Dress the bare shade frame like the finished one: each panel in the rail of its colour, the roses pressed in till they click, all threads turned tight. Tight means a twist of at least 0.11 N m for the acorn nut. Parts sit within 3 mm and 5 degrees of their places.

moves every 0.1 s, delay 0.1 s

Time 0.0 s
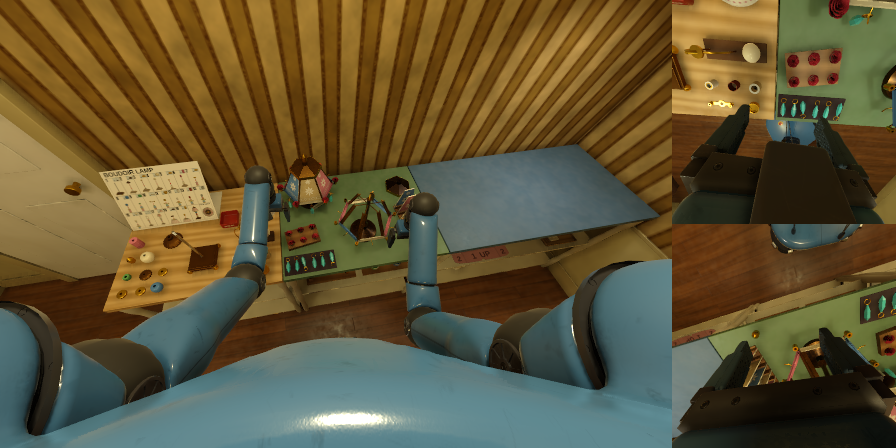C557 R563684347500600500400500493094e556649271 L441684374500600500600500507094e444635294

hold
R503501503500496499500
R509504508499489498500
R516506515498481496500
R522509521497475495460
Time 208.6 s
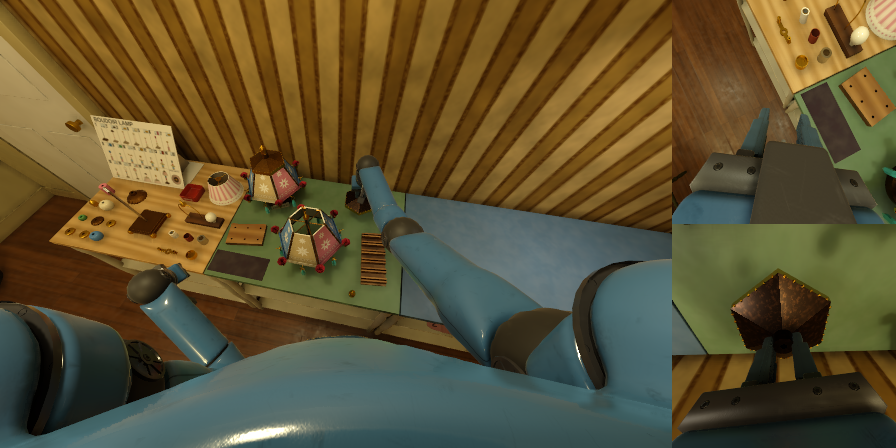C557 R529691411501597526400501500025e542619318 L374673310460584537573504569041e452651237

B465475500
B461472499
B462472499
B467476500
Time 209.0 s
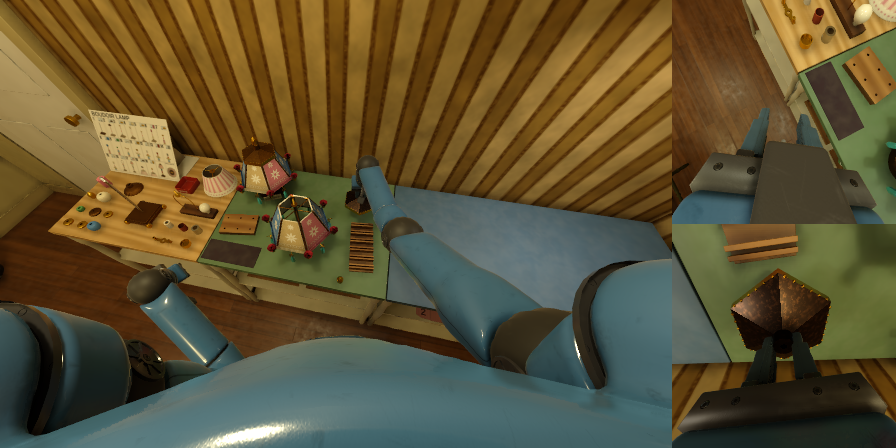C557 R528690412500596526400500500025e540619321 L374672311460584538573504569041e450651240

B476483500
B487491500
hold
hold
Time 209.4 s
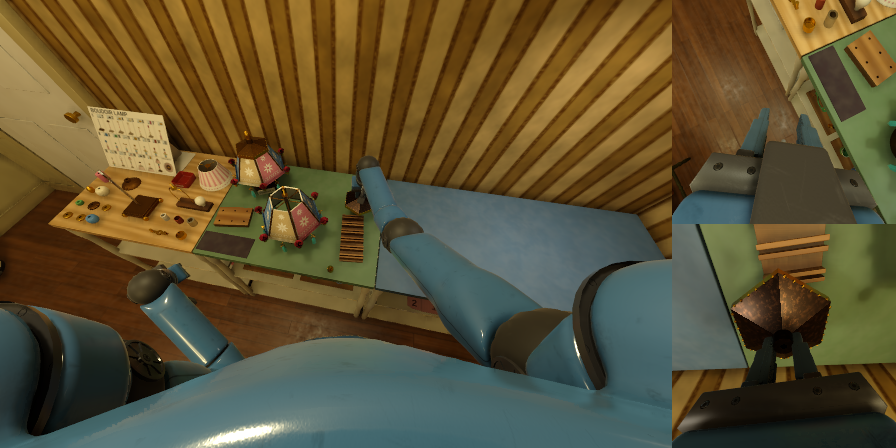C557 R528690412500596527400500500025e541619320 L373671311460583538573504569041e451652239

R498501502499500500500
hold
hold
hold
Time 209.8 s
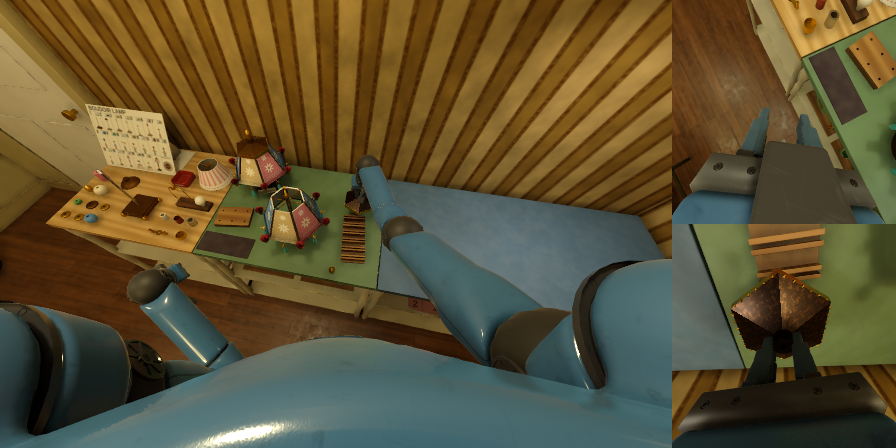C557 R528691411500597526400500500025e543618318 L374672310460584537573504569041e453651237

hold
hold
hold
hold
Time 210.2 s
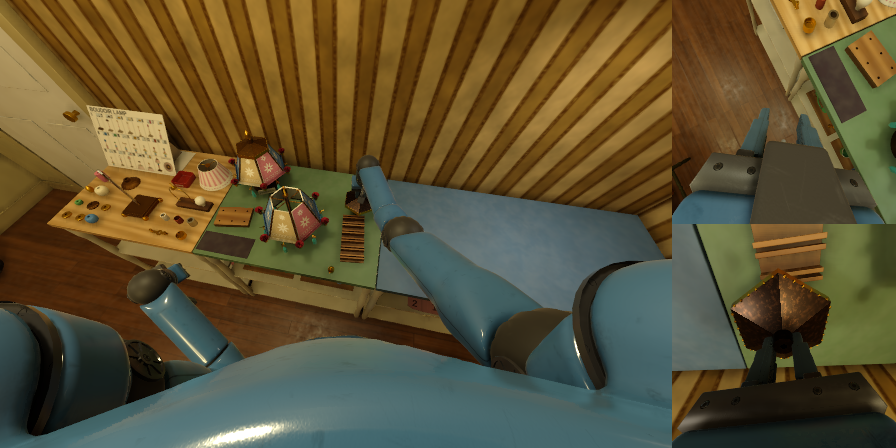C557 R528691411500597526400500500025e542618319 L374672311460584538573504569041e452651238

R492490496497498502500
R484478492493497503500
R475467489490495504500
R469461486487494505500
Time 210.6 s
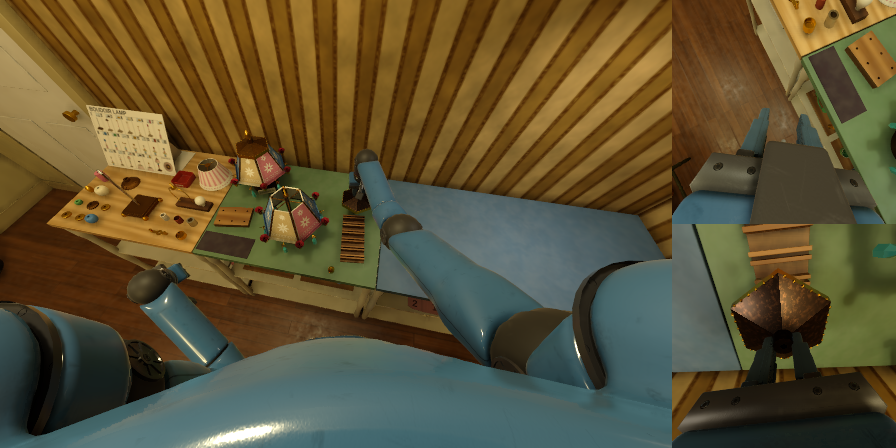C557 R523685409497598519400497497025e541617320 L374672311460584538573504569041e452651238

R466458485486494505500
R465457484487494505500
R463459481490493507500
R463460479493493509500
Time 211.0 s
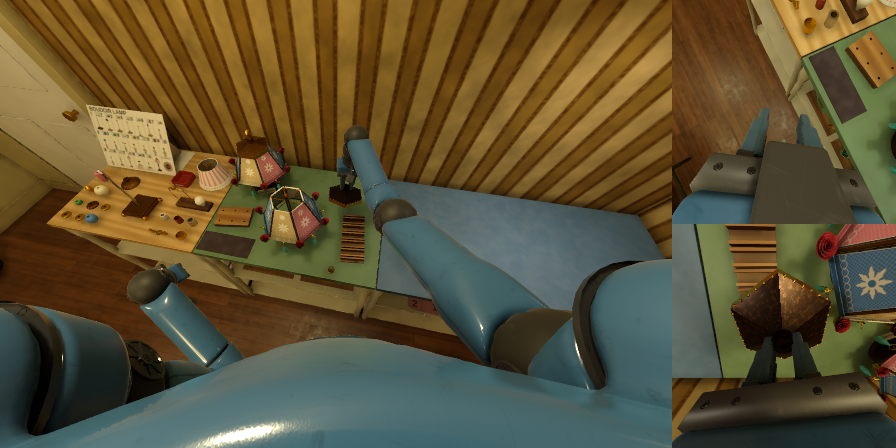C557 R509667402488599500401488489025e536609325 L374672310460584537572504569041e452651237

R462461478495492510500
R461462479496491508500
R460462484496490503500
R460462490495490498500
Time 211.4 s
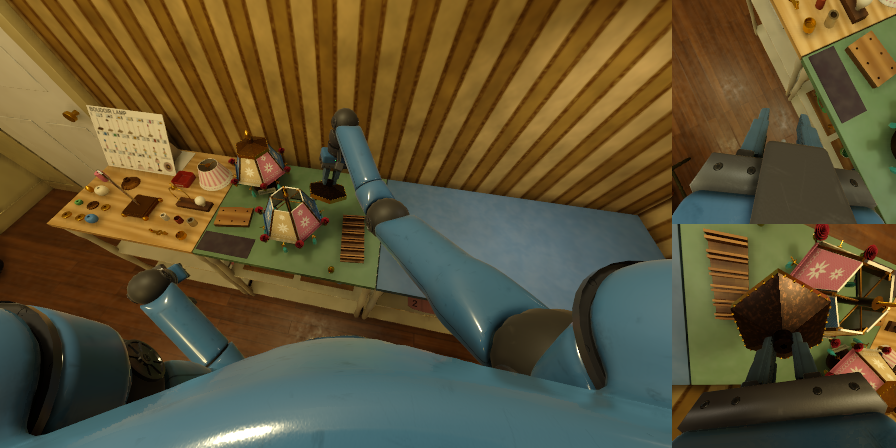C557 R492650394477597490406475478025e531608324 L374672311460584538572504569041e452651238

R460464492496491493500
R459467492500491490500
R456477492508492491500
R454489492515493494500
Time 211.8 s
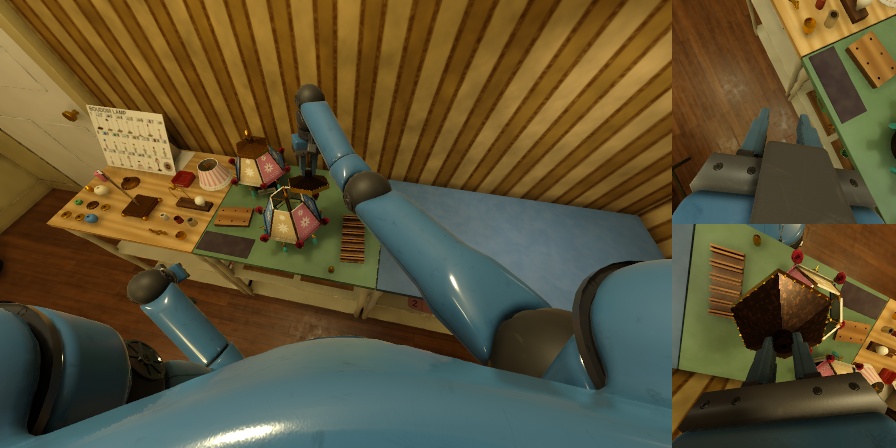C557 R477637390488598484407483467025e518590327 L374672310460584537572504569041e452651237

R460503490519494498500
R467511488521496502500
R476515488518498504500
R487516490513499504500
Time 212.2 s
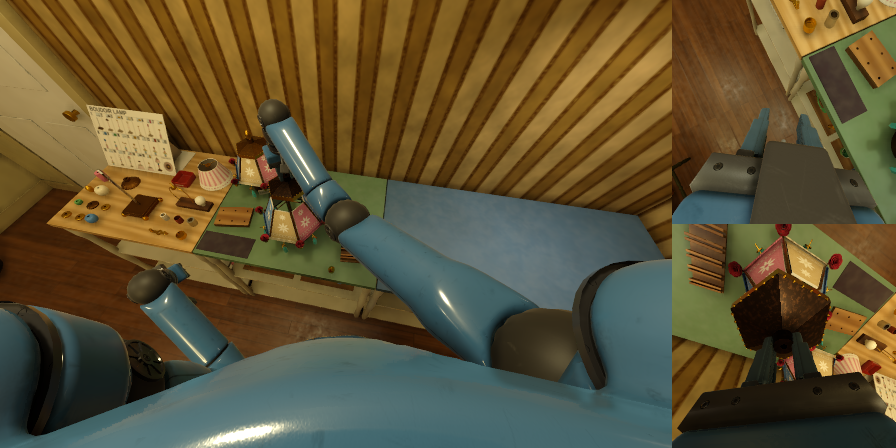C557 R457638385492599514410499456025e508600317 L374672311460584538573504569041e452651238

R494513493507499503500
R498507497
hold
R500500500500500500500
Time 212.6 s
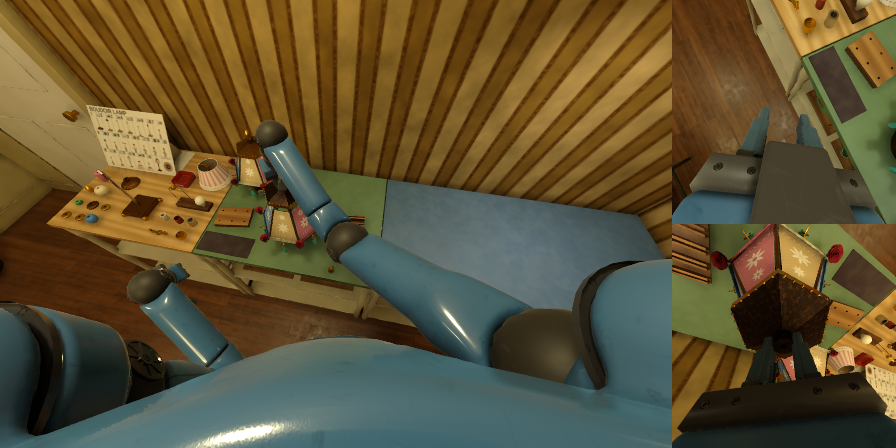C557 R454642383488597523411500455025e508611310 L374672311460584538573504569041e452651238

hold
R501501499
R501504497
R501507497501501500500
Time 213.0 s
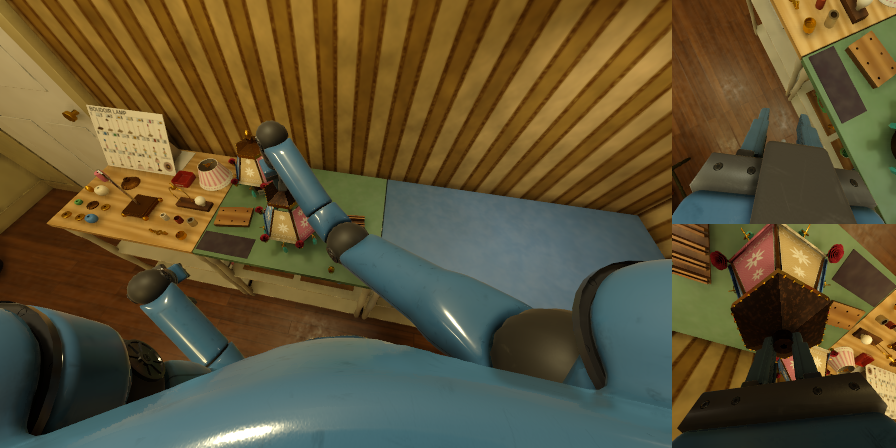C557 R455643383488597523411500455025e508611310 L374672311460584538573504569041e452651238

R500508499
R500506500
hold
hold
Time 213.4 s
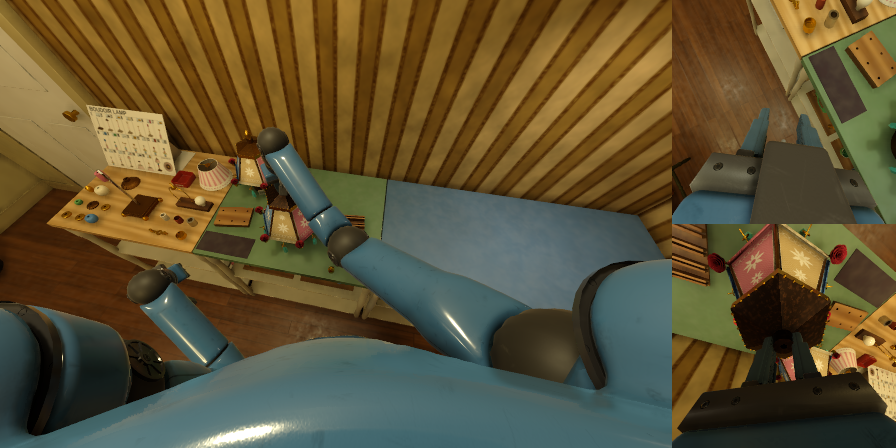C557 R455646383488596524410500456025e509613308 L374672311460584538573504569041e452651238

hold
R500505499
R500511499
R500512499
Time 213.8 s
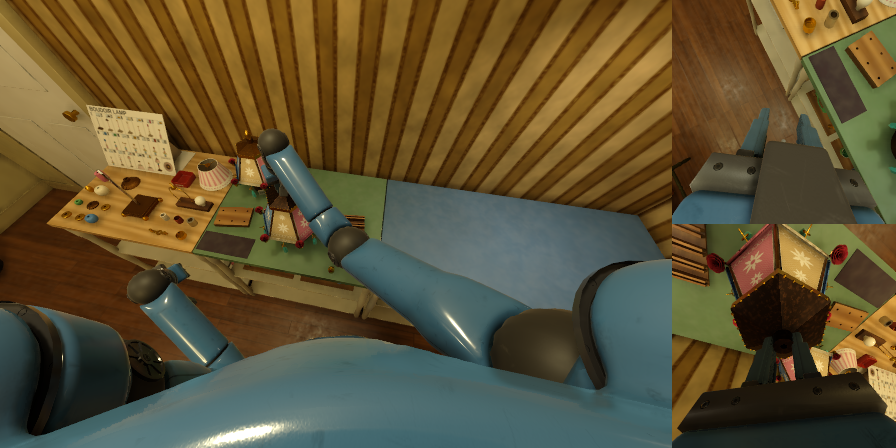C557 R455648382488596524410500456025e509614308 L374672311460584538573504569041e452651238

R500510500
R500508500
R500506500
hold
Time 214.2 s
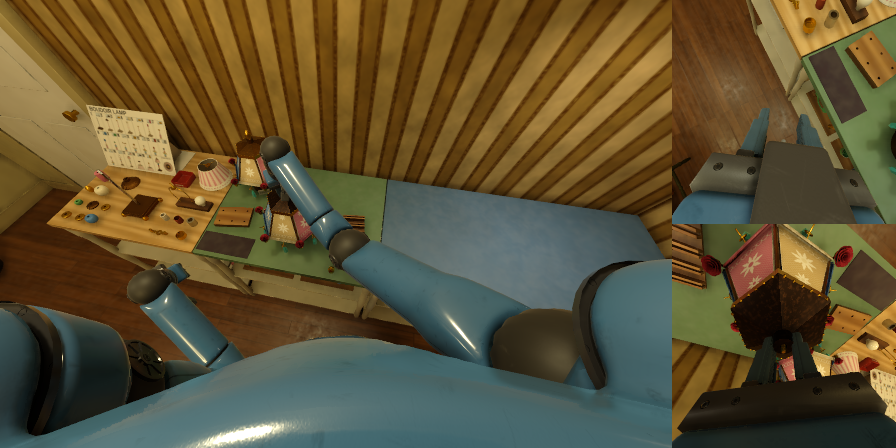C557 R455652382488596524410500456025e509615307 L374672311460584538573504569041e452651238

hold
R500501500500499500514
hold
hold
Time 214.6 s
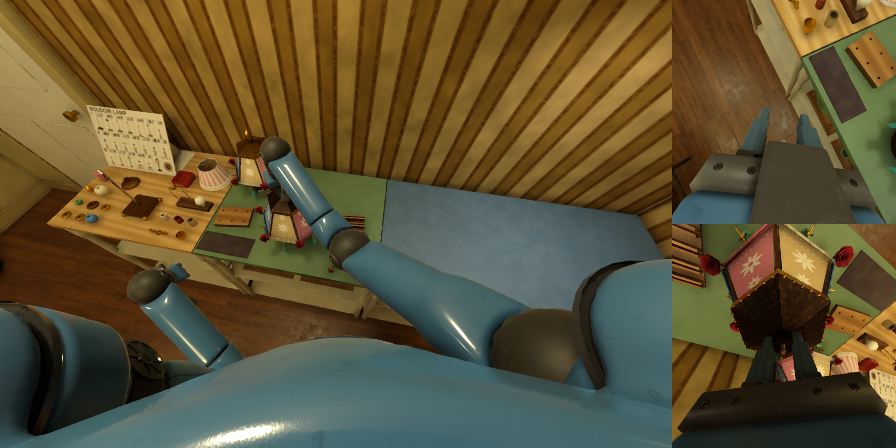C557 R455653383488596524411500455025e509615307 L374672311460584538573504569041e452651238

hold
hold
hold
R501489498500501500500
R503479494500501499500
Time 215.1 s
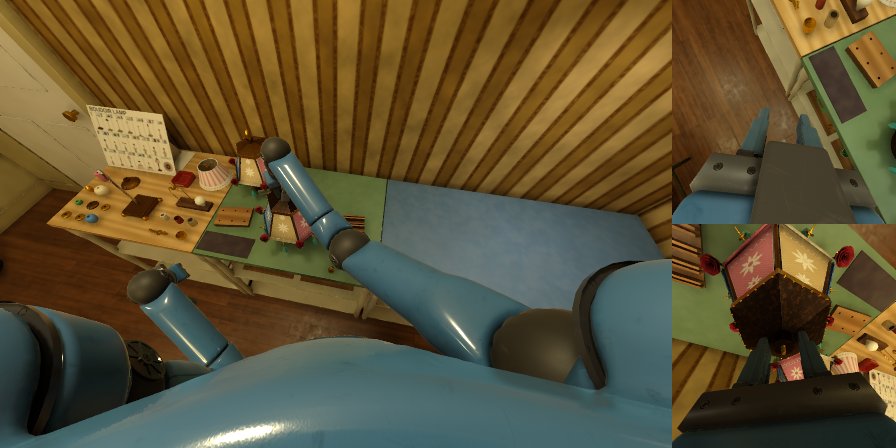C557 R455653383488596524411500455040e510615307 L374672311460584538573504569041e452651238

R506481484500500497500
R509491473500500495500
R511507462501500493500
R511521456501500491506
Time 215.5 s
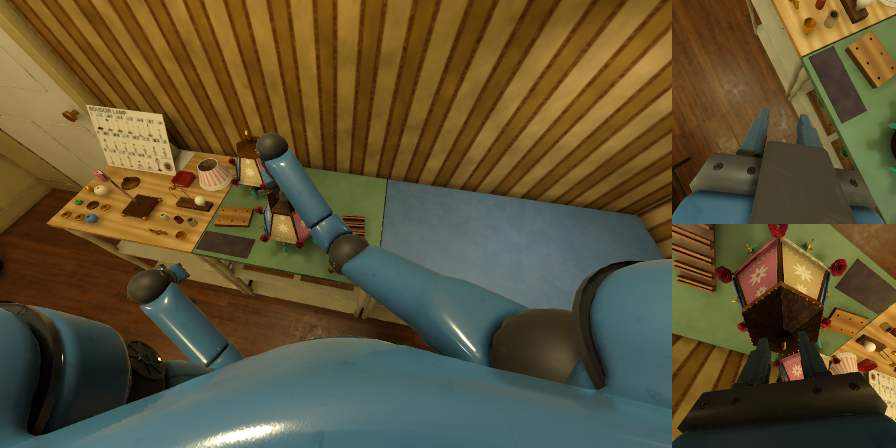C557 R457646376492597524410504456040e509618304 L374672311460584538573504569041e452651238

R511530454501500490500
R510533456502499491500
R512537460501498492500
R517539465498497494500
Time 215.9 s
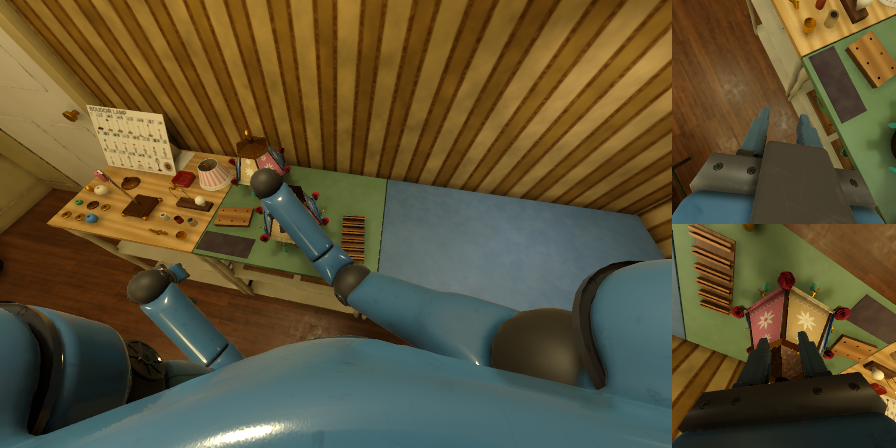C557 R462658357504596527412517455043e513631290 L374672311460584538573504569041e452651238

R523541471494495497500
R528542475492494500500
R531542480491495501500
R533541483491495502500
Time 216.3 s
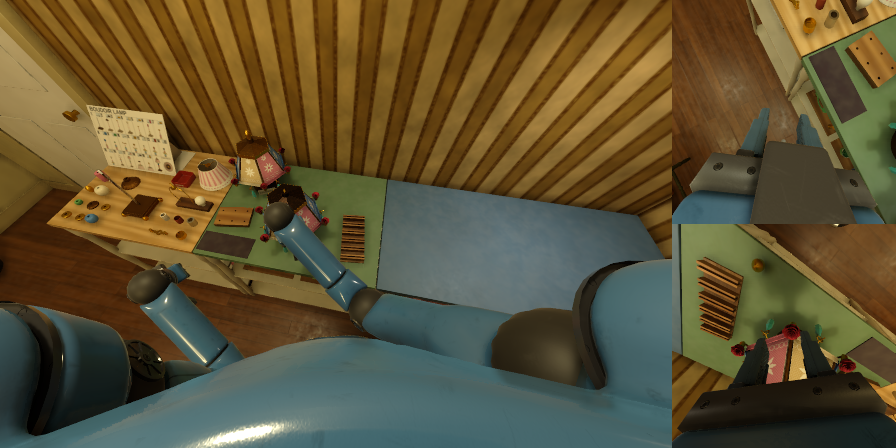C557 R471676343508597521416518448046e523641279 L374672311460584538573504569041e452651238

R534540486491495503500
R536539488491495503500
R535538490492496503500
R532536491493497502500
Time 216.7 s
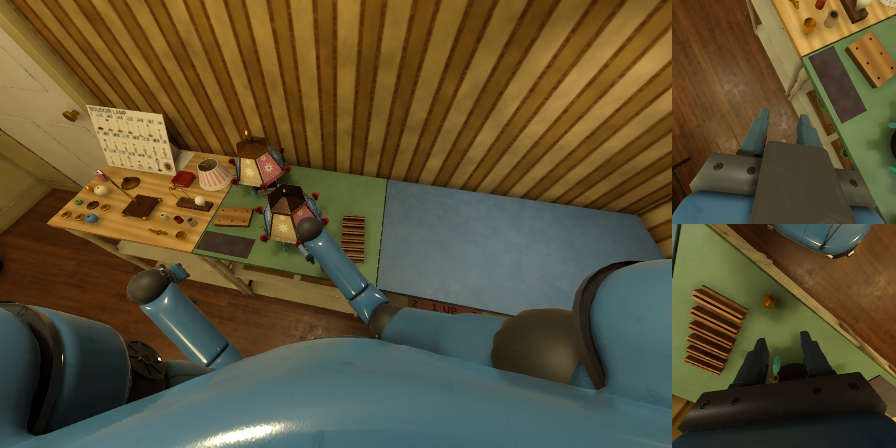C557 R484691337504599509420509441046e536647272 L374672311460584538573504569041e452651238

R522529494495498501500
R511522497498499501500
R504512499
R501504499500500500500
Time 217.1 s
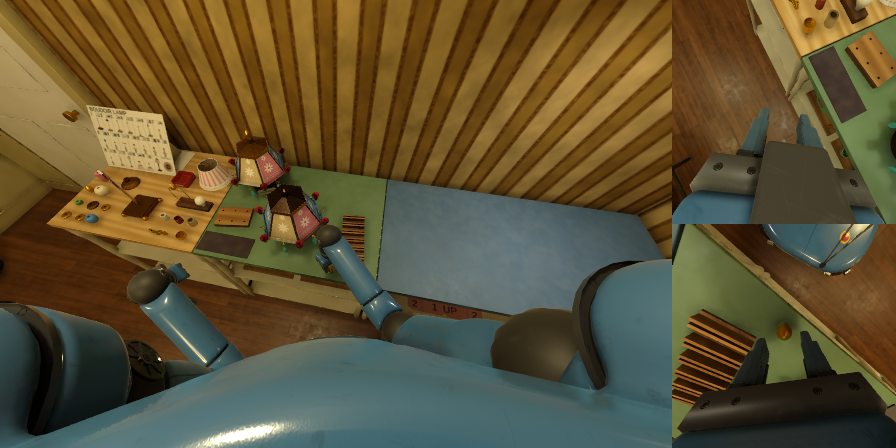C557 R496707334500600500422500437046e541649268 L374672311460584538573504569041e452651238

R500499500
hold
hold
hold
R499507500500499500500
